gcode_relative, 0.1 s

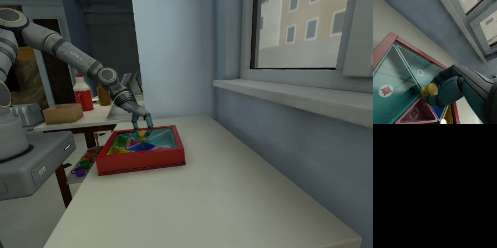R 434 97 876, -1 -5 -100, 86 -51 2, 22, tips 12 20 104, 17 56 105, 3 54 105. Base. Camera 482 -536 1089, 16 94 -29, 98 -18 -5

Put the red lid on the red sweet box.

G91 G1 X0.0 Y0.0 Z0.0 A0.0 B0.0 C0.0 S21.2
M100 (thumb) 0.5 -10.6 2.0
M100 (index) 0.1 7.1 2.0
M100 (middle) 0.0 3.0 1.0
